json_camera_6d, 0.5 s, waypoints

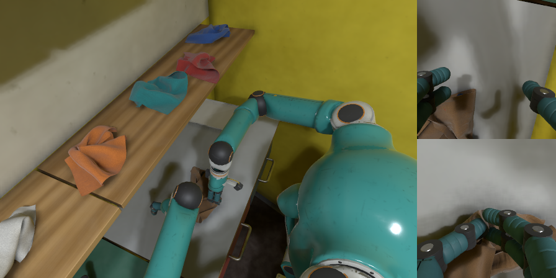R 31 212 896, -2 72 69, -42 62 -66, 0, tips 0 -9 146, 12 4 147, -12 5 147. L -132 260 797, -35 51 79, -84 -54 -2, 78, tips 0 48 146, 12 -46 147, -12 -47 147. Base. Camera 1659, -7 -70 -71
{"right": {"position": [0.031, 0.212, 0.896], "rotation": [0.905, 0.309, -0.292, -0.425, 0.617, -0.662], "gripper": 0.000, "thumb": [0.000, -0.009, 0.146], "index": [0.012, 0.004, 0.147], "middle": [-0.012, 0.005, 0.147]}, "left": {"position": [-0.132, 0.260, 0.797], "rotation": [-0.416, 0.671, -0.613, -0.841, -0.541, -0.022], "gripper": 0.078, "thumb": [0.000, 0.048, 0.146], "index": [0.012, -0.046, 0.147], "middle": [-0.012, -0.047, 0.147]}, "base": [0.000, 0.000, 0.000]}

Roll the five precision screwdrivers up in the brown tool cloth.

{"right": {"position": [0.040, 0.221, 0.902], "rotation": [0.904, 0.277, -0.325, -0.425, 0.510, -0.748], "gripper": 0.000, "thumb": [0.000, -0.002, 0.143], "index": [0.012, -0.003, 0.145], "middle": [-0.012, 0.000, 0.144]}, "left": {"position": [-0.121, 0.231, 0.824], "rotation": [-0.415, 0.673, -0.613, -0.861, -0.508, 0.025], "gripper": 0.098, "thumb": [0.000, 0.058, 0.145], "index": [0.012, -0.057, 0.147], "middle": [-0.012, -0.057, 0.147]}, "base": [0.000, 0.000, 0.000]}
